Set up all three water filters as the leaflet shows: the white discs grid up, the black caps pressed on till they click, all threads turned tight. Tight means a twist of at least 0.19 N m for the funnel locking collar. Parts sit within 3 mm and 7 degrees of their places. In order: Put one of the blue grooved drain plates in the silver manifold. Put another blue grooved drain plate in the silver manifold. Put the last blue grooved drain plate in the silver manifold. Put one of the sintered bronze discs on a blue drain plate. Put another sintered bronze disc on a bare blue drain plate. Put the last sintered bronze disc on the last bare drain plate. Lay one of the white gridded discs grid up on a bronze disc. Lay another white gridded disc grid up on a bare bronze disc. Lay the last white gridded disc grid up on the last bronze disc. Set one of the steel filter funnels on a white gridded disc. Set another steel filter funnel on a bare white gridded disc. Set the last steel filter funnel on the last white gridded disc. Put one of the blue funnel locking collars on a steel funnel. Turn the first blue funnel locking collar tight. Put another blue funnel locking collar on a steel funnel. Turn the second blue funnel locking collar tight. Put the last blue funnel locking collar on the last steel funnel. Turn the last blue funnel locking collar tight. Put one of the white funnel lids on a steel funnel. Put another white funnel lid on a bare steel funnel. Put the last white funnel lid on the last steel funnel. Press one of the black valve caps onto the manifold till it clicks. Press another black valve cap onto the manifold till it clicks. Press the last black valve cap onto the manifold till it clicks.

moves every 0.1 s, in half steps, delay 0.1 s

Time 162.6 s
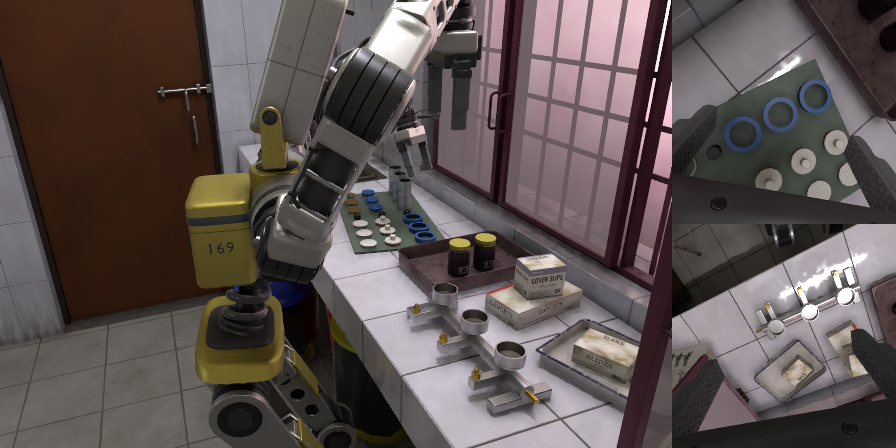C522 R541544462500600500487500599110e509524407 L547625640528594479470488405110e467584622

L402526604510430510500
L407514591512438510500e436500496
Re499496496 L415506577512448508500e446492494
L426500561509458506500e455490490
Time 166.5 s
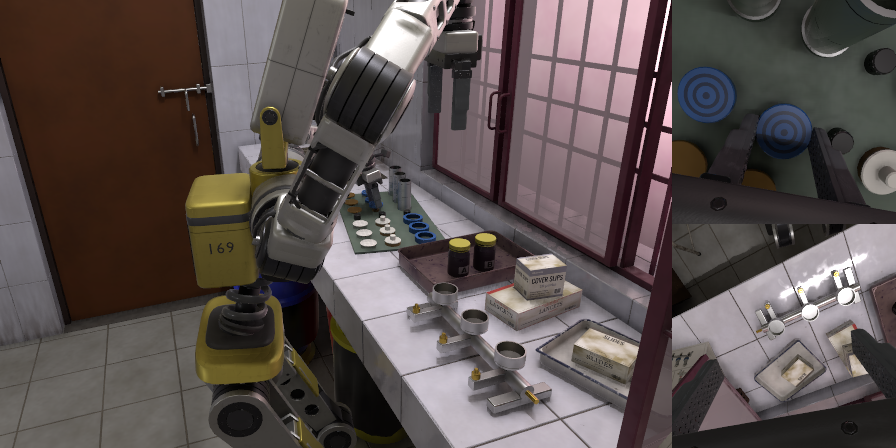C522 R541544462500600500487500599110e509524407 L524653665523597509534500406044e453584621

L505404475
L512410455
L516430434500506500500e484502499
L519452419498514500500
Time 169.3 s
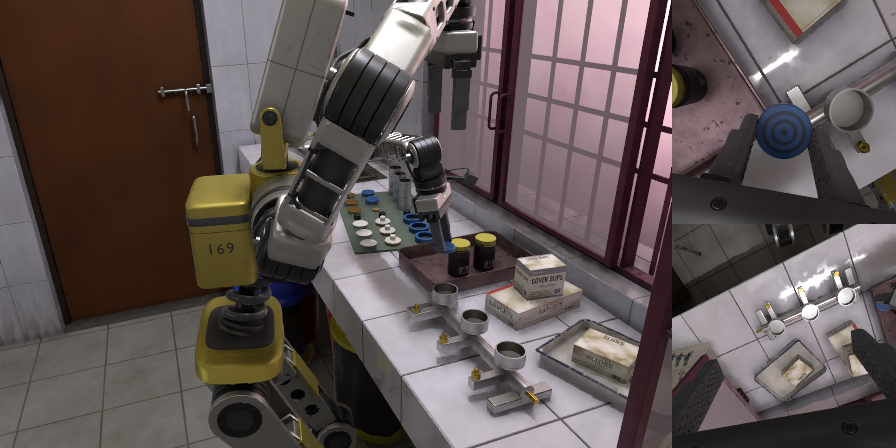C522 R541544461500600500487500599110e509524407 L557630522522597490456500410044e524590592

L523500394498518498500
L522500392500518500500
L522500392500518500500
L522500392498518498500
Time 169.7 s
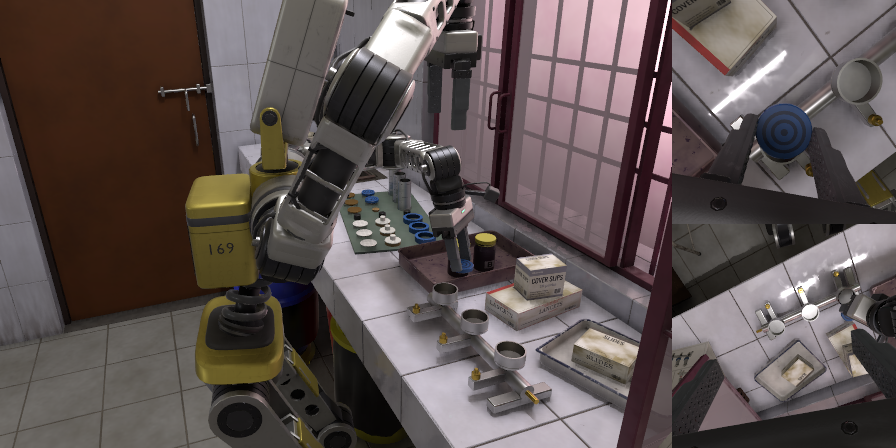C522 R541544462500600500487500599110e509524407 L561631499520597487444500417044e535590572

L525500394498518498500
L525498394500518498500
L523500396500520498500
L522502398498522498500
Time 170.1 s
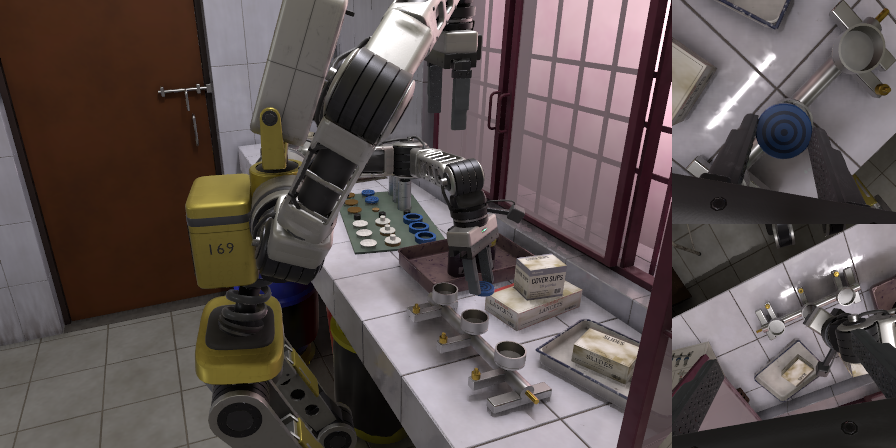C522 R541544462500600500487500599110e509524407 L566631476518597484434500425044e540588551

L521508406498520500500
L519514417500512498500
L516522442500506498500
L510526466
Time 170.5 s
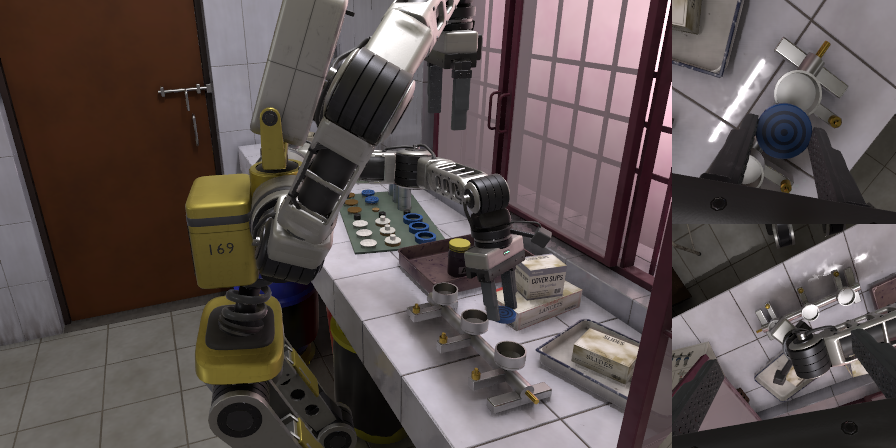C522 R541544461500600500487500599110e509524407 L570633457516597482425500433044e538588533

L506518487
hold
hold
hold
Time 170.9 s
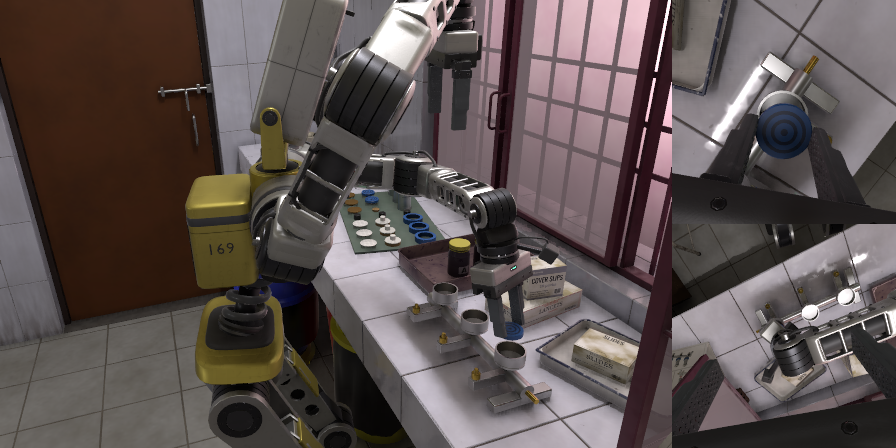C522 R541544462500600500487500599110e509524407 L571636454516597482425500434044e538589531

hold
L504520497
L507538493
L505542493
L504534497
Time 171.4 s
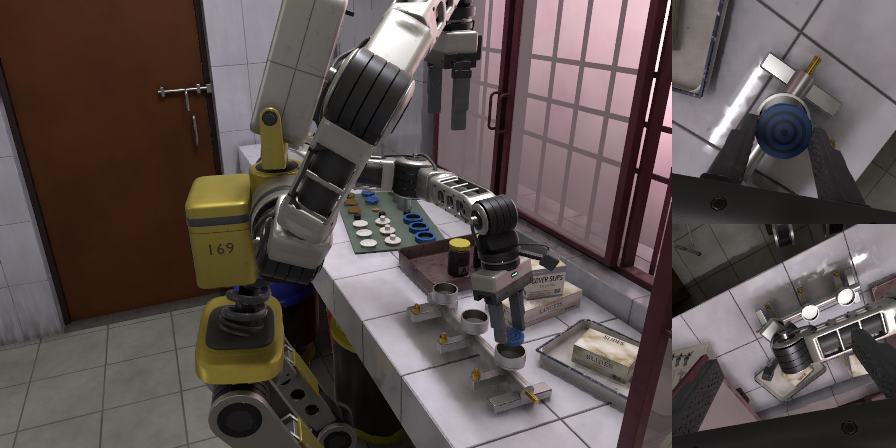C522 R541544462500600500487500599110e509524407 L572641453516597482425500434044e537592530

L502520500
L500506500500500500513
hold
hold
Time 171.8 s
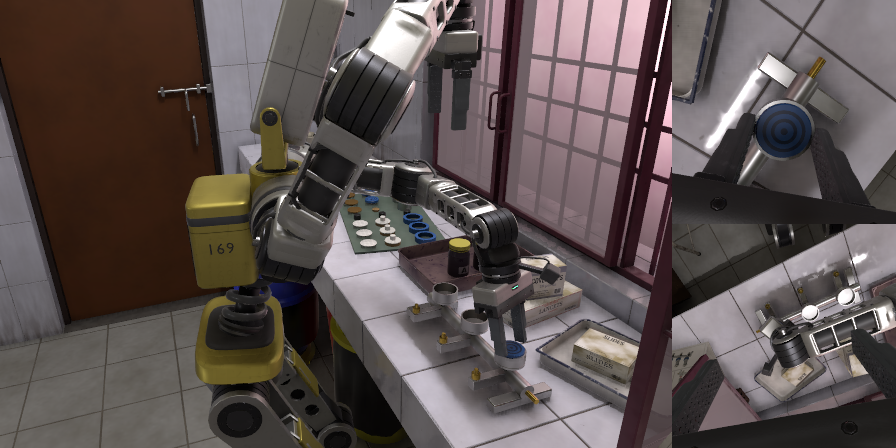C522 R541544462500600500487500599110e509524407 L572645453516597482425500434057e537594530

hold
hold
hold
L498484509
L492472522500498500500
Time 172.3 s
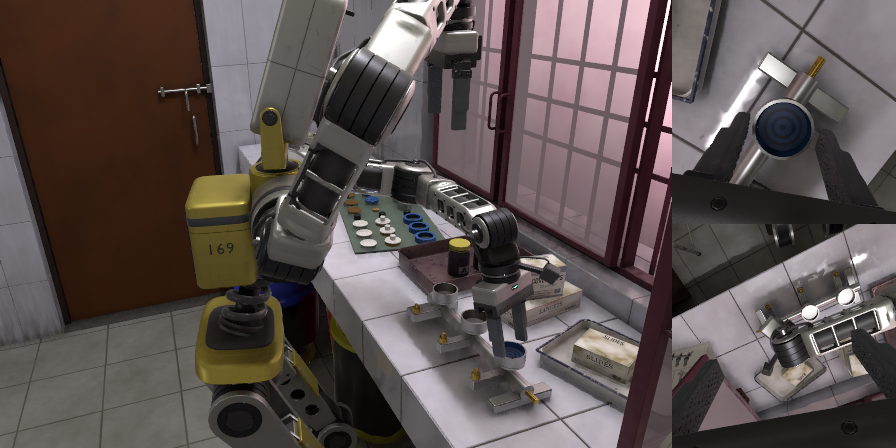C522 R541544461500600500487500599110e509524407 L572644453516597482425500434057e538593531

L481478552498494500500
L470494581500490500500
L464502600500486500500
L459506605500486502500
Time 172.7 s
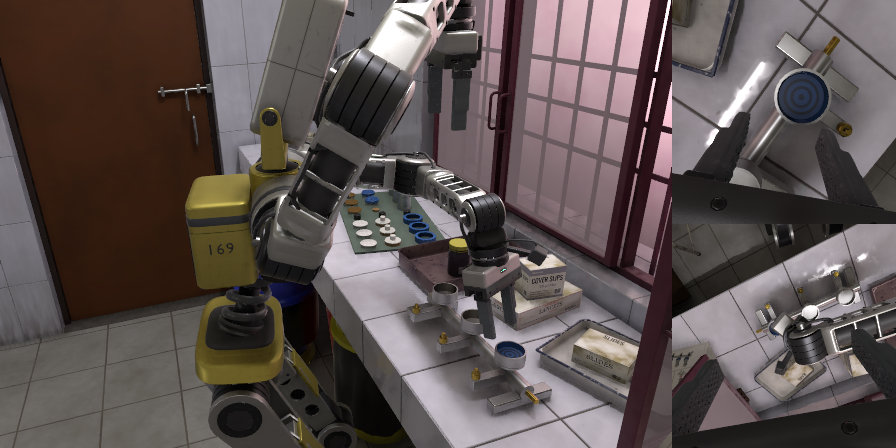C522 R541544462500600500487500599110e509524407 L568640466518597482429500430057e539593548

L458508610500488502500
L460508609502488502500
L460506609502488502500
L460506609500488502500
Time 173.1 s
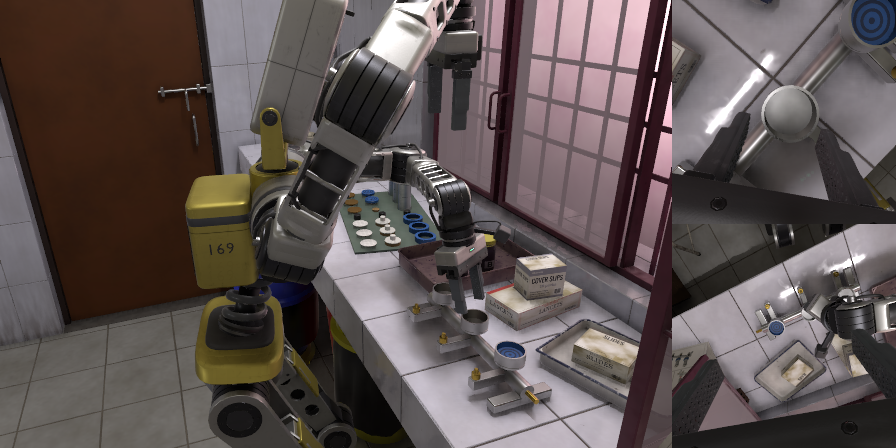C522 R541544462500600500487500599110e509524407 L559642488519597484436500424057e535594571

L458506610500488502500
L458508610500486502500
L460508609502486502500
L462506609502488500500
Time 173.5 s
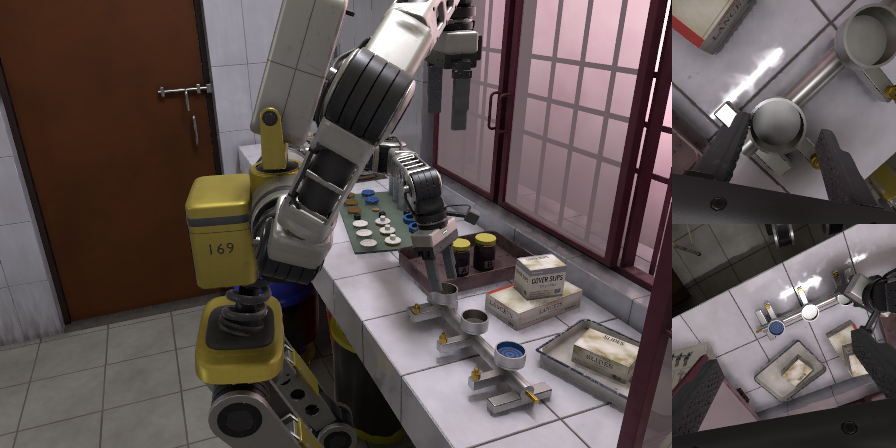C522 R541544462500600500487500599110e509524407 L550643511521597485443500418057e523595593

L463506609500488500500
L466506610500486502500
L466506612500488502500e389482580
L468506612500488502500
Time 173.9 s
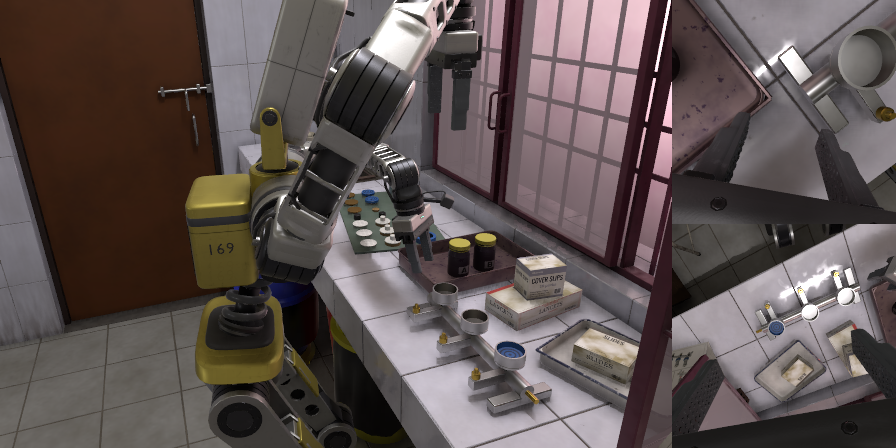C522 R541544462500600500487500599110e509524407 L542644535522597487451500413057e502593611

L470506611502488500500
L472506611502486500500
L472506611500486502500
L474506613500488502500
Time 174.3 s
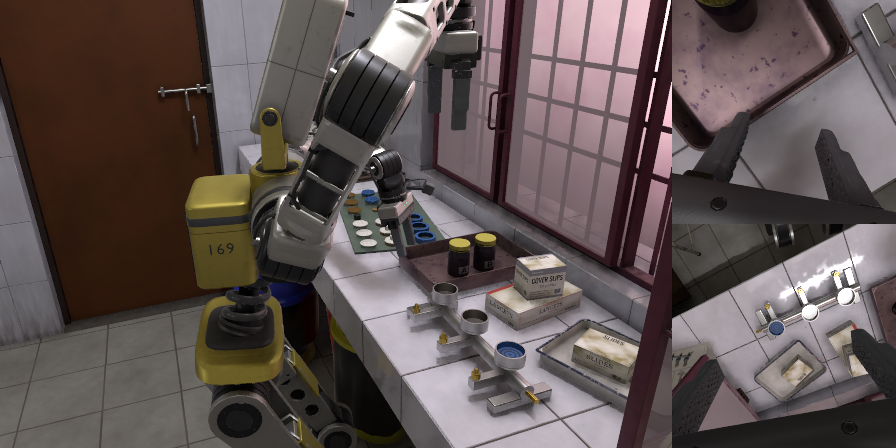C522 R541544462500600500487500599110e509524407 L536645559523597490460500409057e475589621

L479504614500488500500
L481504614500486500500
L481506614502486500500
L483506613502488500500
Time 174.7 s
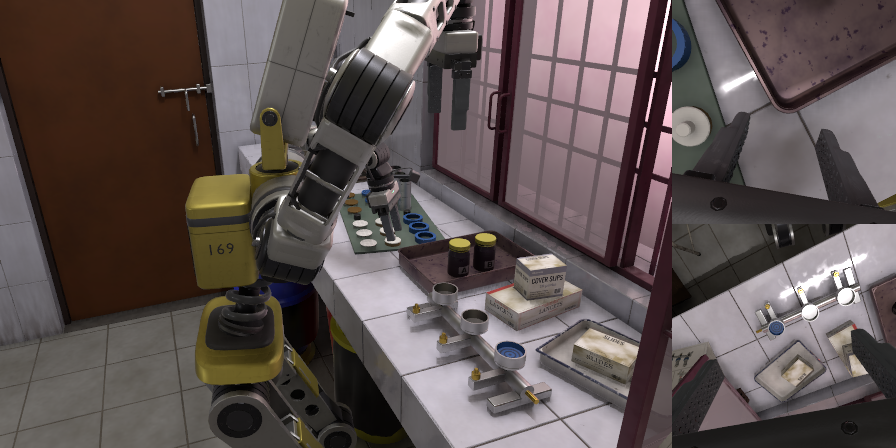C522 R541544462500600500487500599110e509524407 L531646583523597492468499405057e453584621

L483504613500488500500
L485504615500488500500
L487506614500488500500e468496492
L489506614500486500500e485502495
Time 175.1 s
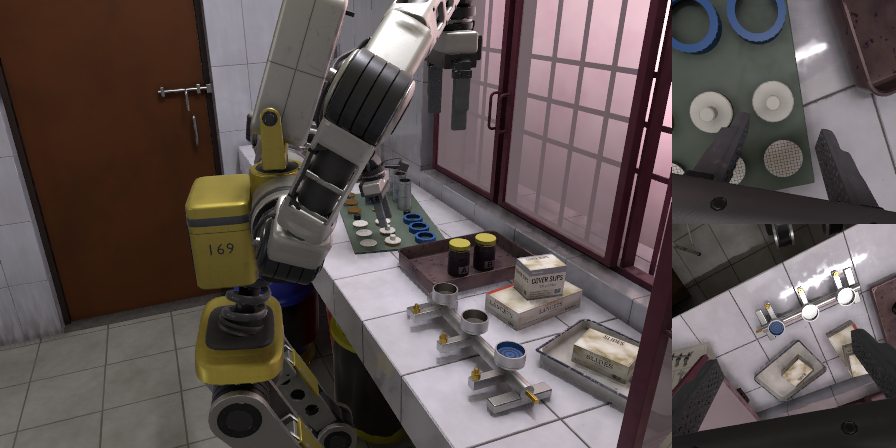C522 R541544462500600500487500599110e509524407 L527647607524597494477500403057e443581618

L491504616502486500500e491502498
L493506615502488502500
L493506613500488502500
L493506613500488500500
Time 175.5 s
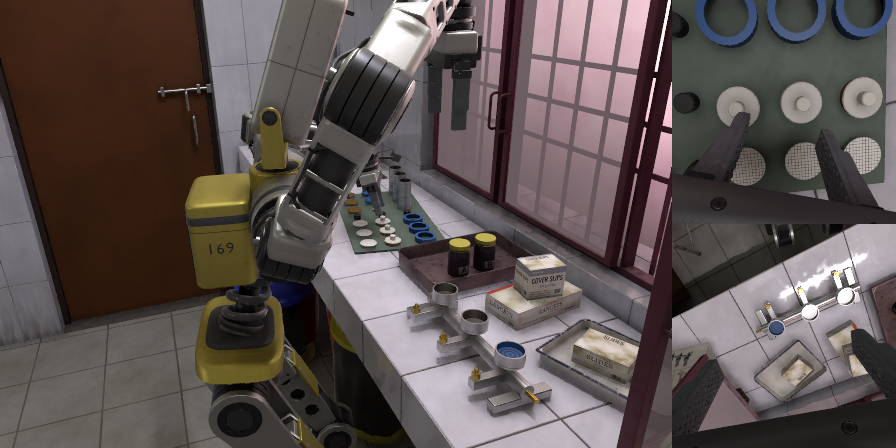C522 R541544461500600500487500599110e509524407 L525648632524597496486500401057e443582618

L493504615502488500500
L493504615502486500500
L493504615502486500500
L493506613502486500500
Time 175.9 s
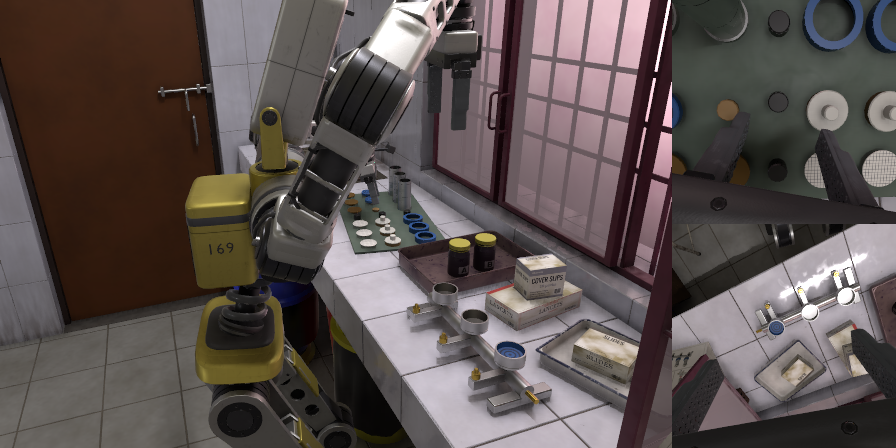C522 R541544462500600500487500599110e509524407 L523649656525597498496499400057e451584620

L493512603502486500500
L493518595502488500500
L495524572502492500500
L498530545
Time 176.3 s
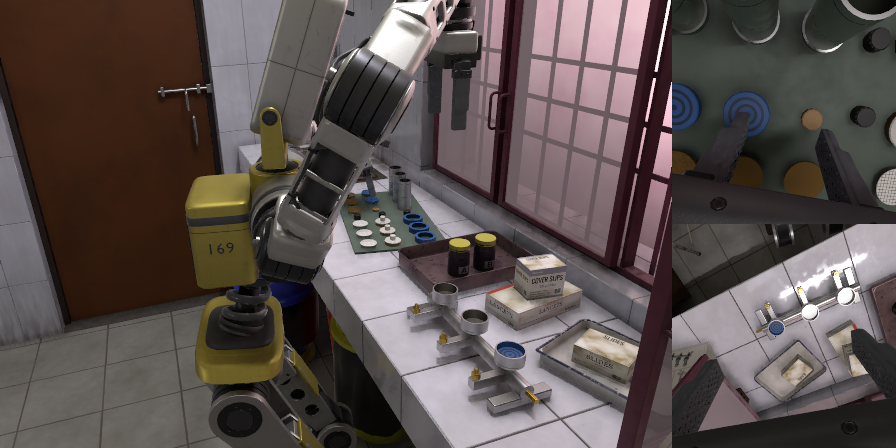C522 R541544462500600500487500599110e509524407 L522652678525597501505500400057e465588622

L501524524
hold
hold
hold
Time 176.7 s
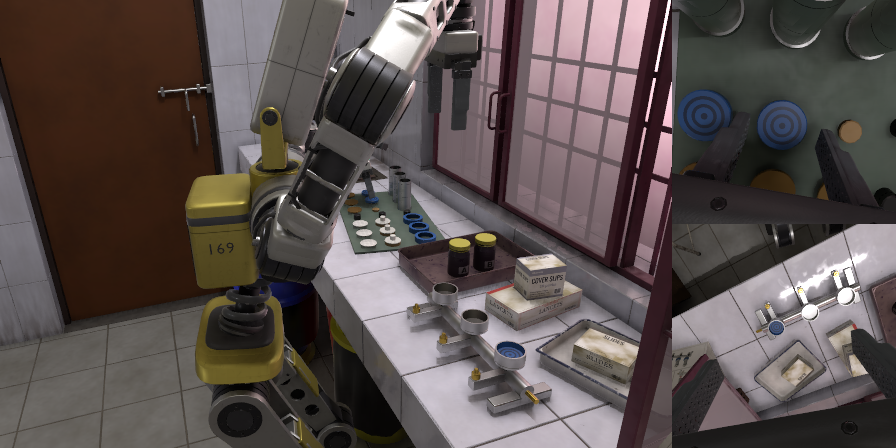C522 R541544462500600500487500599110e509524407 L522656682525597501505500400057e469590621

L498510500
L500520500
L500524502
L500520502
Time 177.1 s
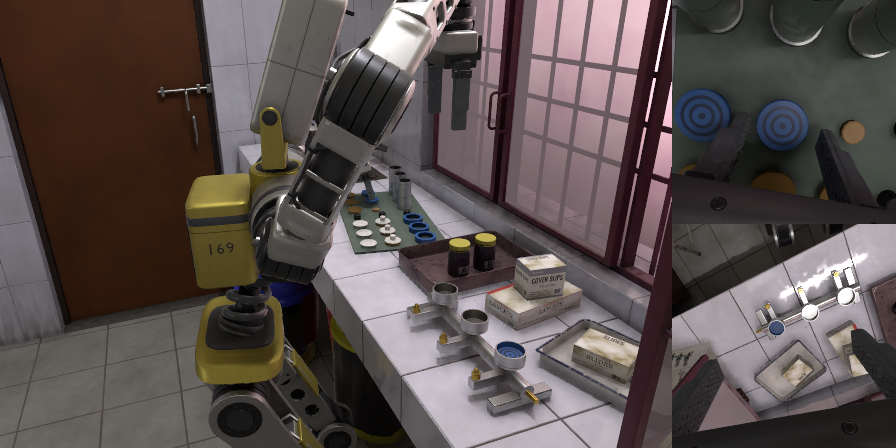C522 R541544462500600500487500599110e509524407 L522658682525597501505500400057e470591621

L500512500
hold
hold
L500500500500500500483
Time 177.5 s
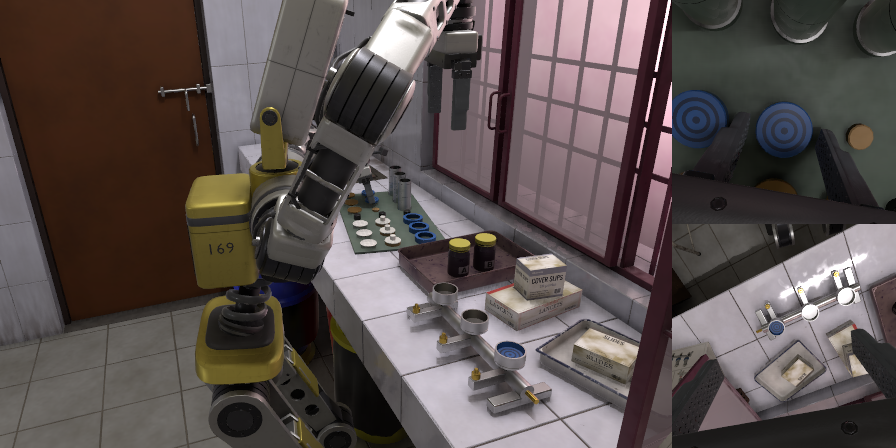C522 R541544462500600500487500599110e509524407 L522661682525597502505500400057e471592621

hold
hold
hold
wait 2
L500480500
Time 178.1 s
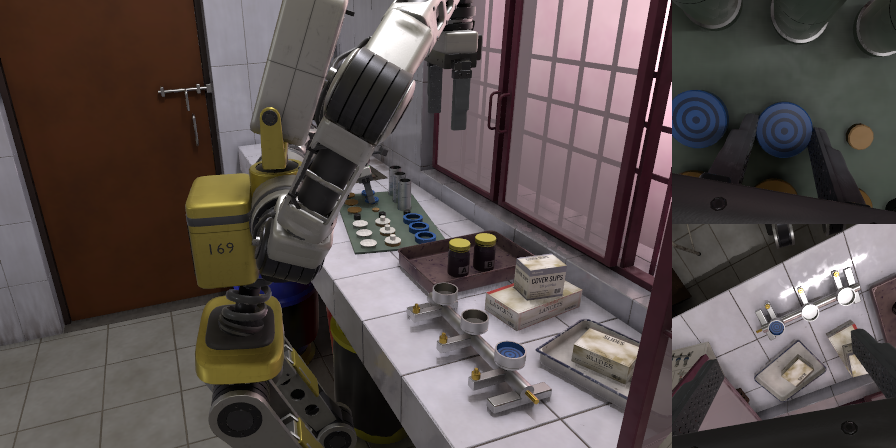C522 R541544462500600500487500599110e509524407 L521661682525597502505500400044e471592621

L502458500
L502430498
L502412489
L503404473
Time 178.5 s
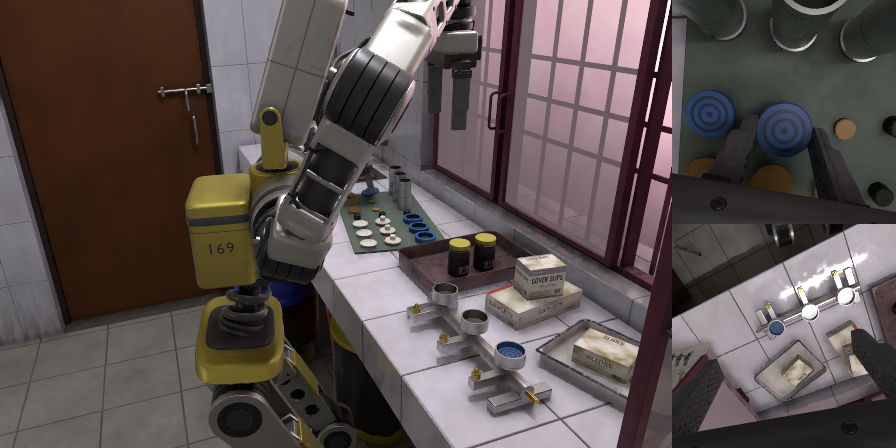C522 R541544462500600500487500599110e509524407 L522647681525597502505500400044e467588622

L508410454
L513430428498498500500
L517452409498496500500
Re500500498 L519474397498494500500e450498493
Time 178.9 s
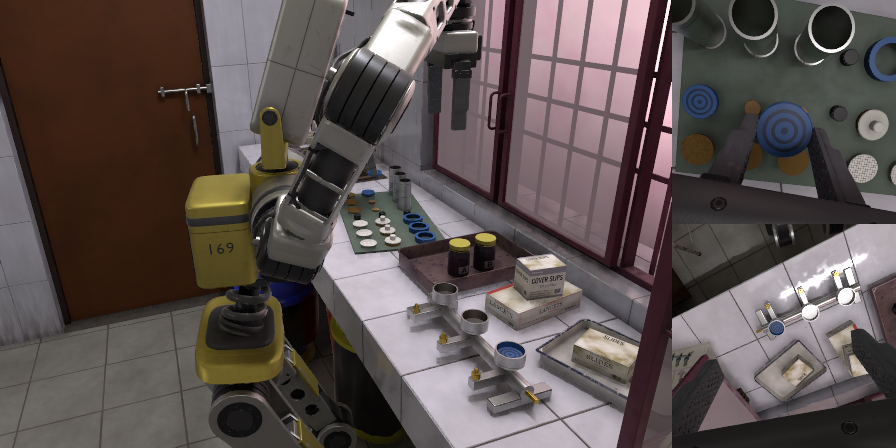C522 R541544462500600500487500599110e509524407 L524632667525597502507501400044e455584621

L520490392498494500500
L522500390498496500500
L520502390498496500500
L522502390498496500500
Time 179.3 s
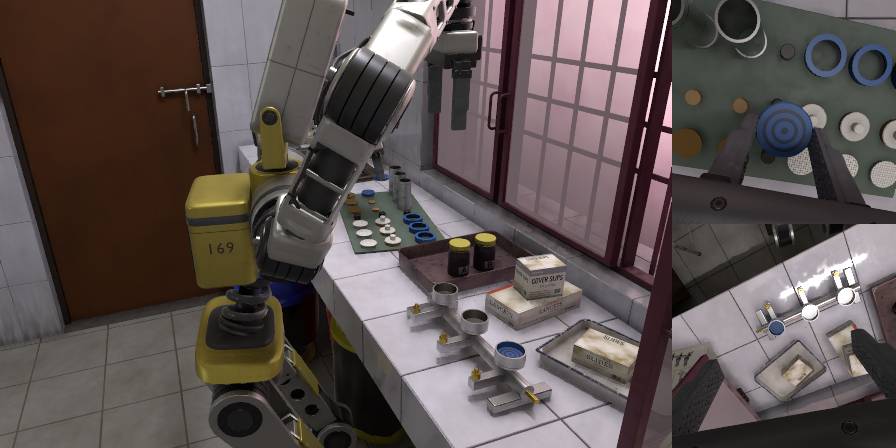C522 R541544462500600500487500599110e509524407 L529630645525597504511501401044e447584620

L520502390498496500500
L522502390498496500500
L522502390498496500500
L520504390498496500500
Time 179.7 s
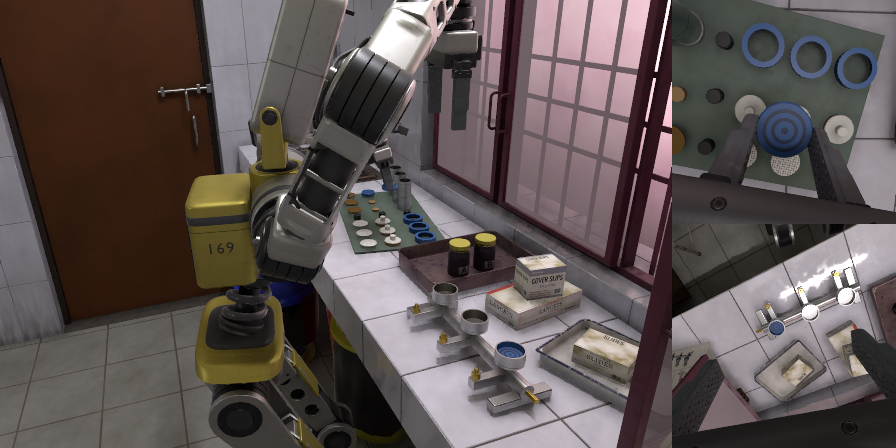C522 R541544462500600500487500599110e509524407 L533630621524597504514501401044e448584620

L520502392498496500500
L520500390498496500500
L520500390498496500500
L520500392498496500500
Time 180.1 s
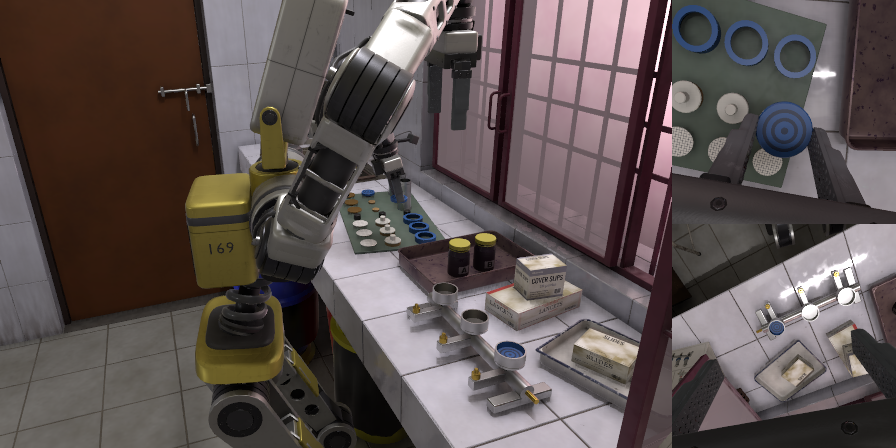C522 R541544462500600500487500599110e509524407 L538630598524597505518500402044e457584621

L520500392500494500500
Re500500500 L520500392500494500500e591500497
L520500392
L520500392498496500500
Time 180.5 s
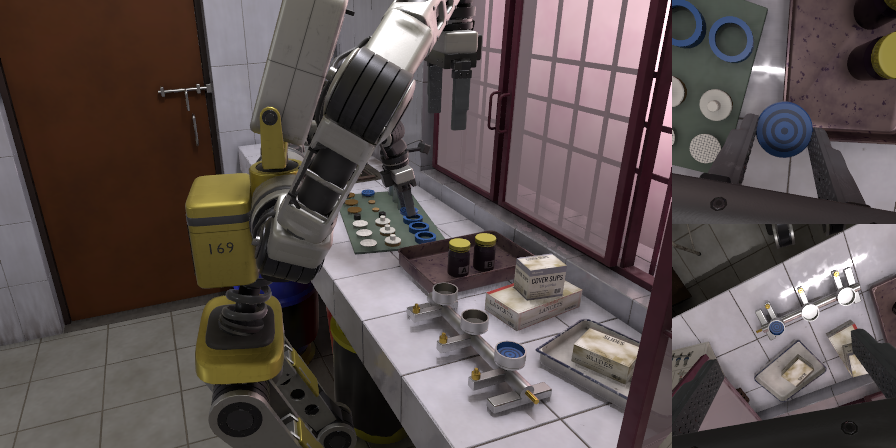C522 R541544462500600500487500599110e509524407 L542630575524597506521501402044e476585621

L520502390498494500500
L520500392
L520500392500496500500
L520500392500494500500e609494439
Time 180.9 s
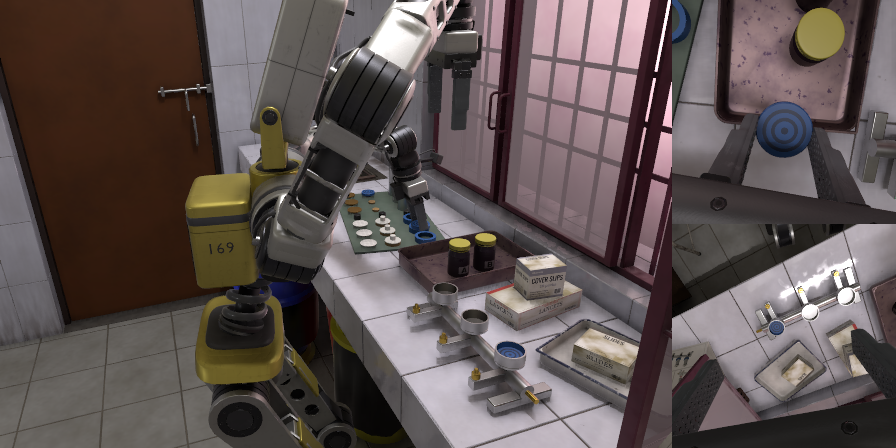C522 R541544462500600500487500599110e509524407 L547630552524597506524500403044e501586613

L520500392e604492425
L520500392500496500500e595494421
L518500391498496500500
L520500390498496498500
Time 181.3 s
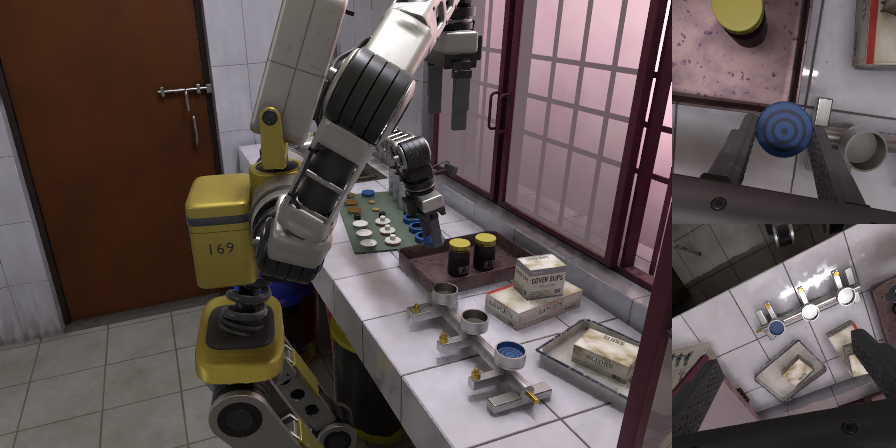C522 R541544462500600500487500599110e509524407 L551631529523597507528501404044e522584595

L520498392500496498500
L520500392500496500500
L520500392498496500500
L518500393498494498500
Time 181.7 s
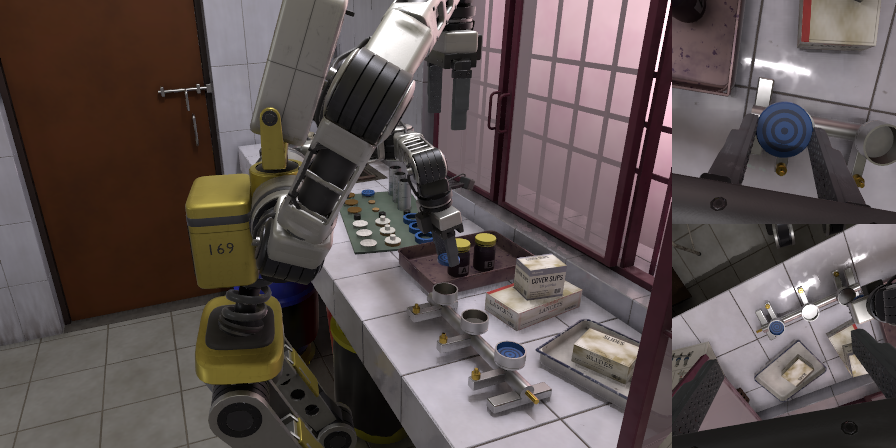C522 R541544461500600500487500599110e509524407 L555631506523597508531501405044e535584573

L518500393500494498500
L519508397500496500500
L519516407500496500500
L514524434
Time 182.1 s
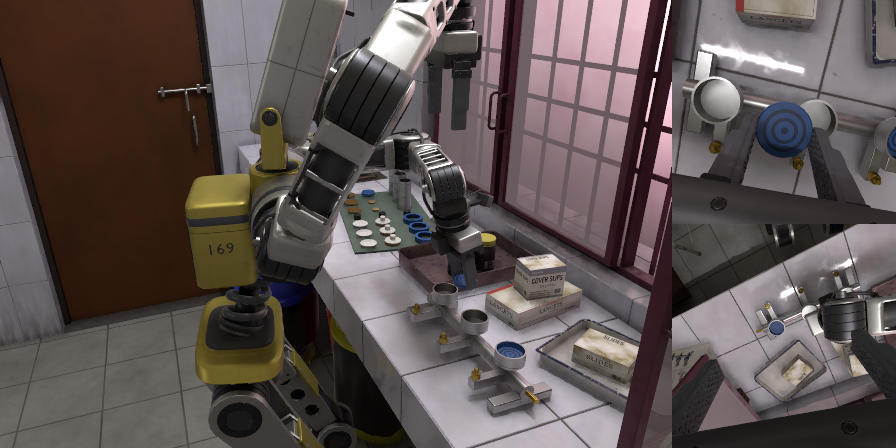C522 R541544461500600500487500599110e509524407 L559632484522597509535501406044e540584551

L507526462498500498500
L503520485
hold
hold
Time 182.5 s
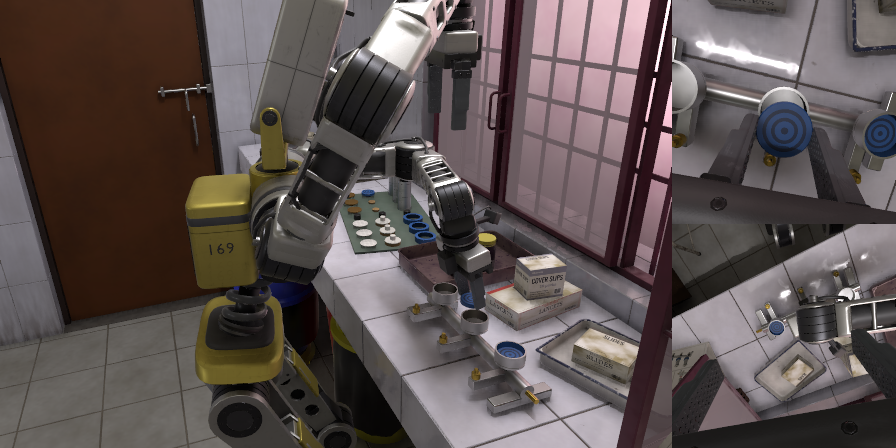C522 R541544462500600500487500599110e509524407 L560636479523597508535500406044e540586546

hold
L504508501
L507520503
L509530502
L509534502
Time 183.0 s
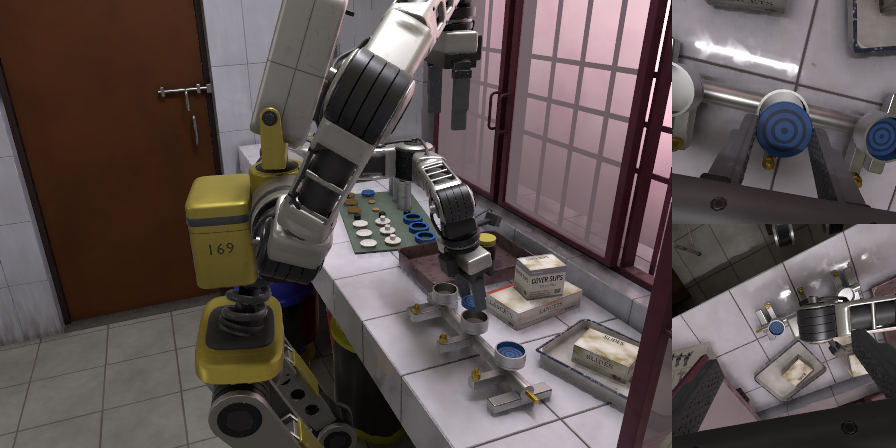C522 R541544462500600500487500599110e509524407 L562640479523597508535500406044e540587546

L507530503
L502522502
hold
L500504500500500500513
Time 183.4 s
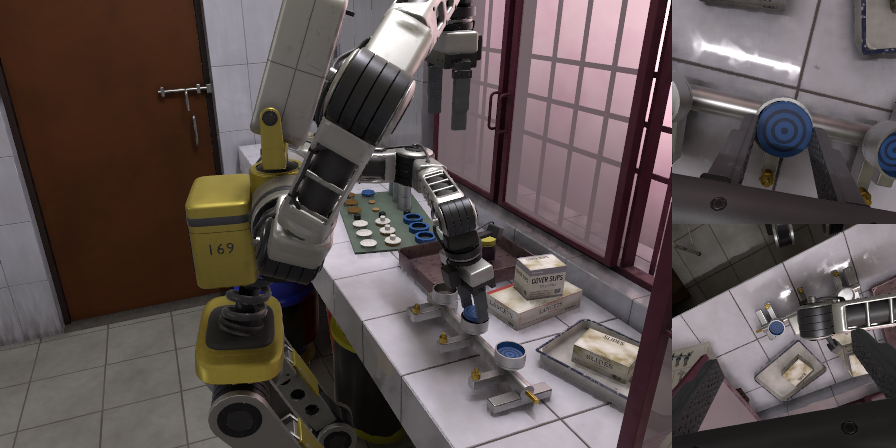C522 R541544462500600500487500599110e509524407 L562644480523597508535500406044e540590546

L500500500
hold
hold
hold
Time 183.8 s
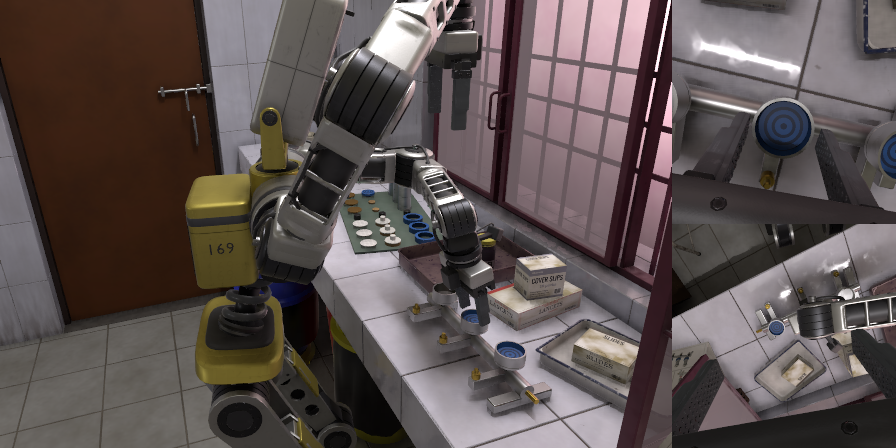C522 R541544462500600500487500599110e509524407 L562645480523597508535500406057e540590546

hold
L500484508
L496470521
L490476553502496498500
L483492585502492498500
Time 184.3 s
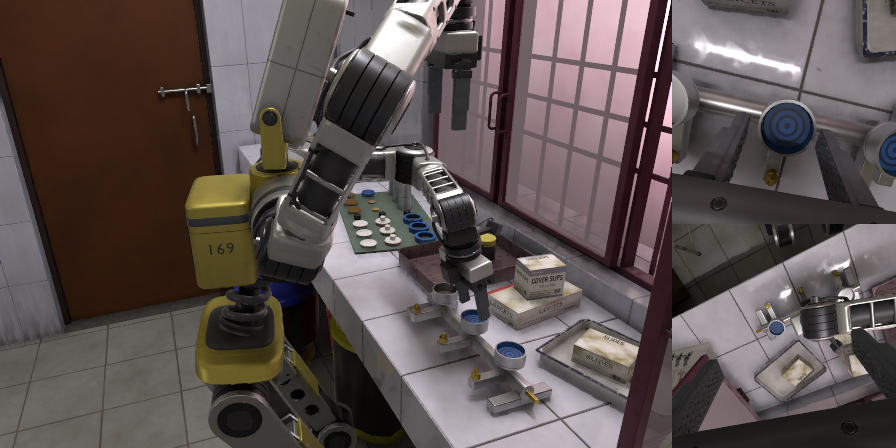C522 R541544461500600500487500599110e509524407 L562641483523597508535500406057e540588552

L481500605502492498500
L478502612504492497500
L478504612504490497500
L478504612504490499500
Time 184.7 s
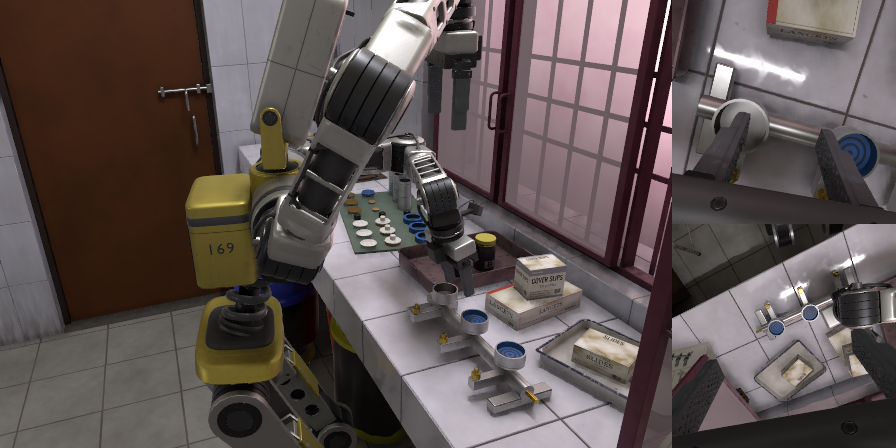C522 R541544462500600500487500599110e509524407 L557640505525596511541500409057e535588573

L479504614504492499500
L479502614504492497500e443494598
L479502614504490497500e435488596
L478502612504490497500
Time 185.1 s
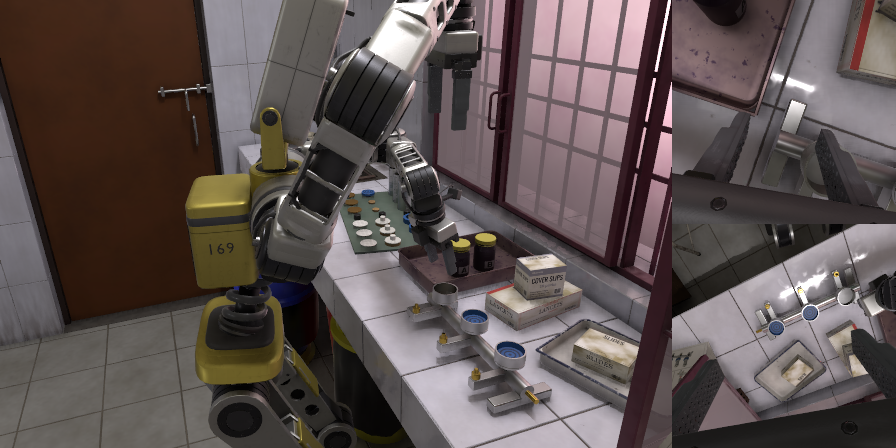C522 R541544462500600500487500599110e509524407 L553641529526595515547501412057e523586594

L478502612504492497500
L479502614502492498500
L479502614502492500500
L478502612504490497500
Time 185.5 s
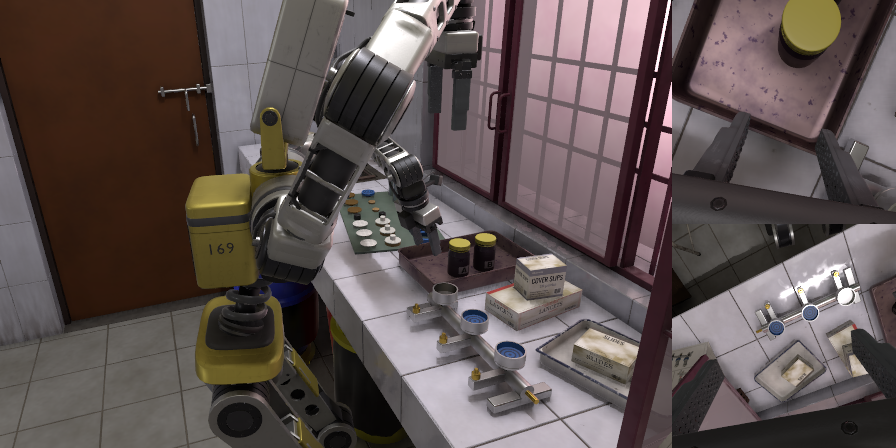C522 R541544462500600500487500599110e509524407 L548641553527595518552501415057e502587612

L480502612504490497500
L478502612504492497500
L479502614504492497500
L479502614504490497500
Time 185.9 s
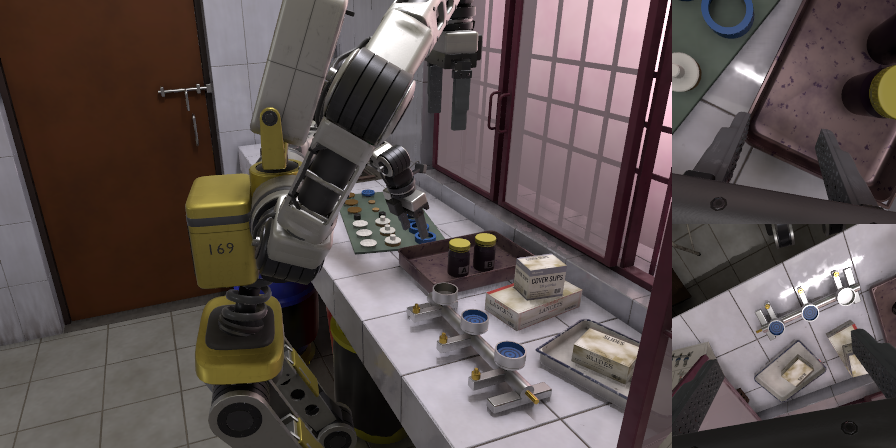C522 R541544462500600500487500599110e509524407 L543642580528593522558502419057e478587621

L479502614504490497500
L478502612502492498500
L478502612502492498500
L478502612503490495500
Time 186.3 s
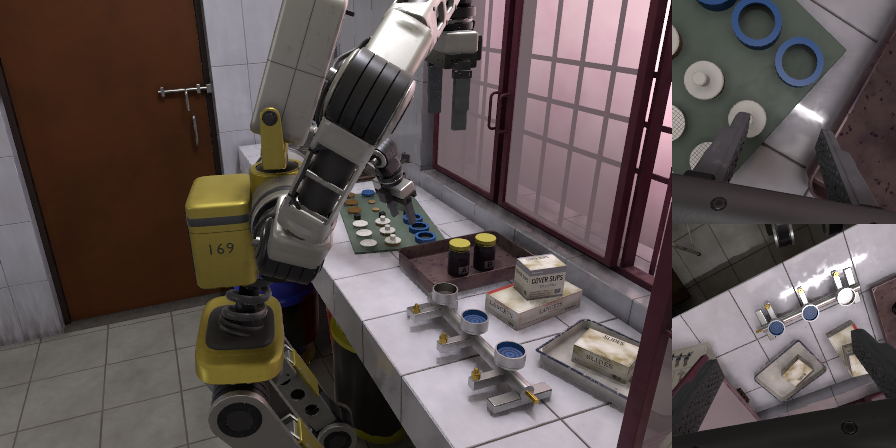C522 R541544462500600500487500599110e509524407 L539642601528593525563502422057e458586621

L478502612503490495500
Re500498500 L478500612504492497500e449502489
L478500612504492497500
L480502612504490497500
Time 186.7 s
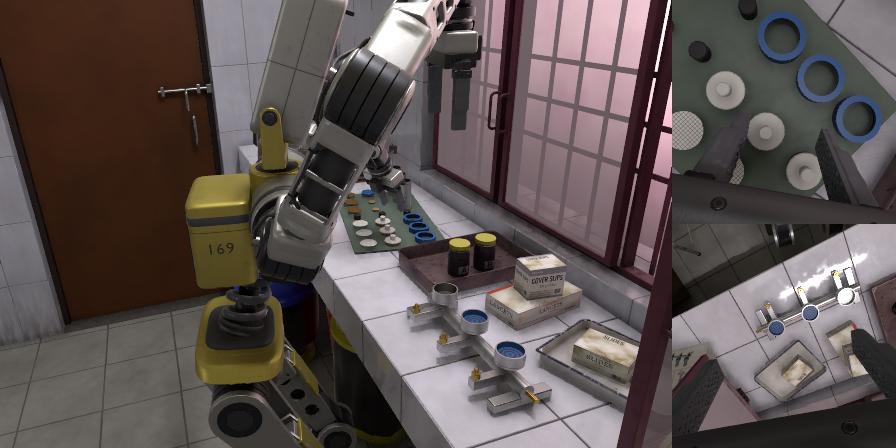C522 R541544462500600500487500599110e509524407 L534643625529592528568502426057e446586619

L478502612504490497500
L478502612503492495500
L478502612503492495500
L478502612504490497500
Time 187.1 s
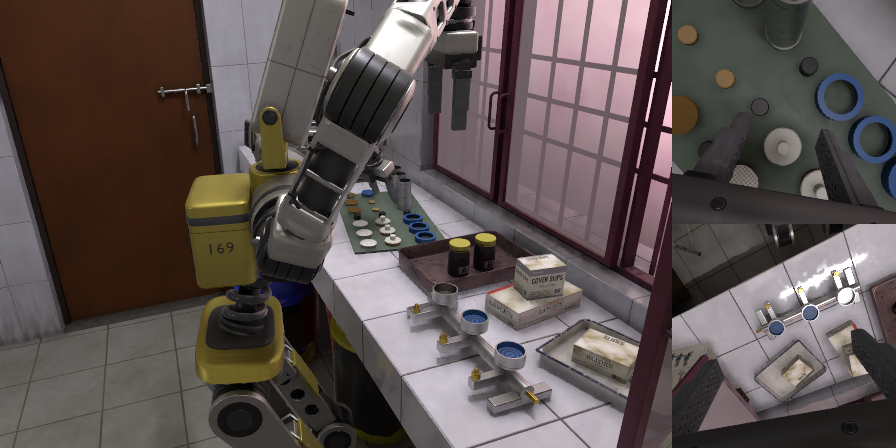C522 R541544462500600500487500599110e509524407 L529643649529590532572501431057e443585618

L478500612502490498500e513504506
L478500612504492497500e520506508
L478502612504490497500e528504507
L478504612503490495500e538502509
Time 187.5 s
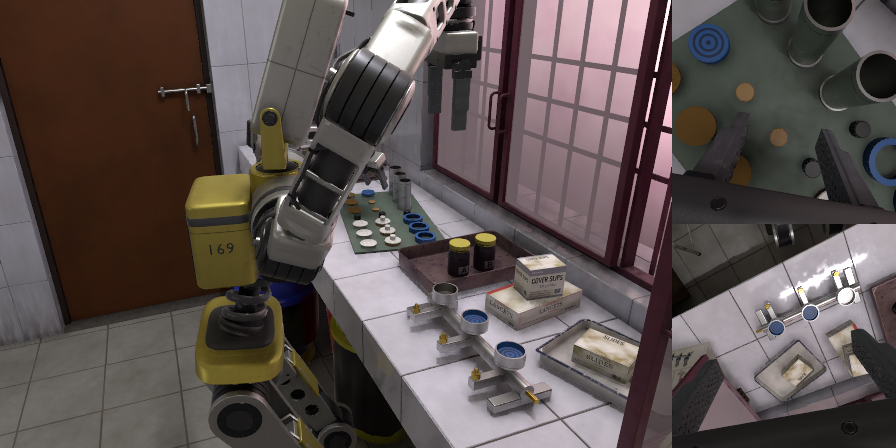C522 R541544462500600500487500599110e509524407 L524644677528589536577501437057e447586619

L482510607503490495500
L482516599504492497500
L489526569
L493528540502498500500
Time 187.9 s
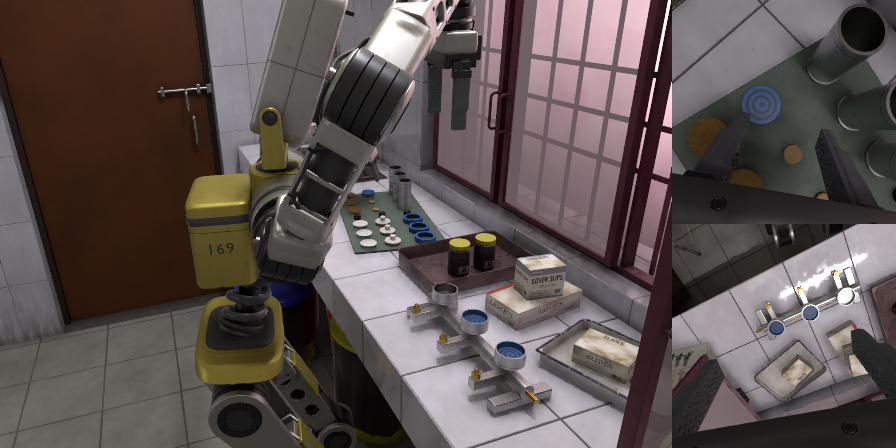C522 R541544462500600500487500599110e509524407 L520647697528588538581500441057e458586621

L499520516
hold
hold
hold
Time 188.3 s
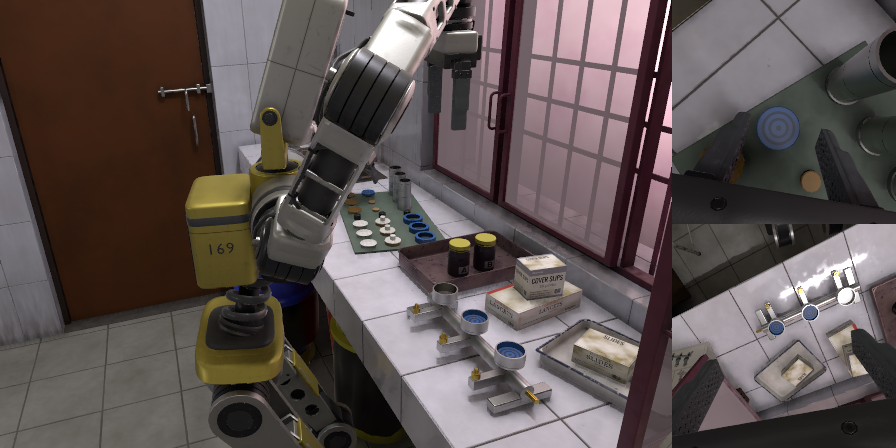C522 R541544461500600500487500599110e509524407 L519649699528588539581500441057e461587622

L500512502
L500526502
L501538504
L501542504
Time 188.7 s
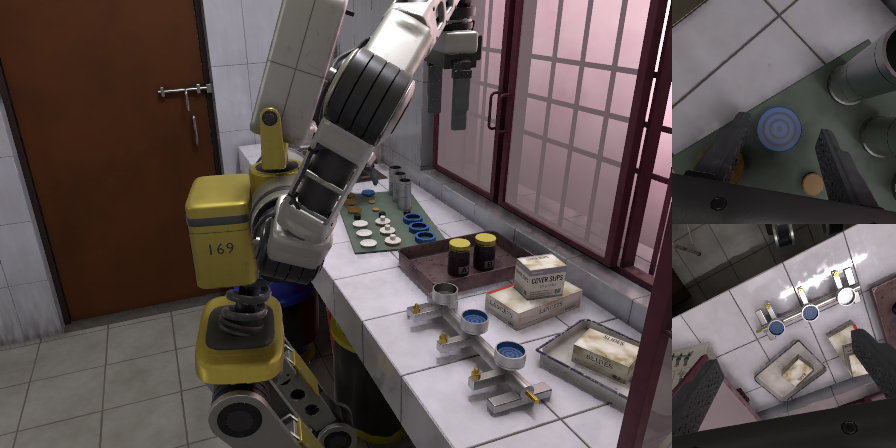C522 R541544462500600500487500599110e509524407 L519653699528588539581500441057e463588622

L500538502
L500528502
hold
L500504500
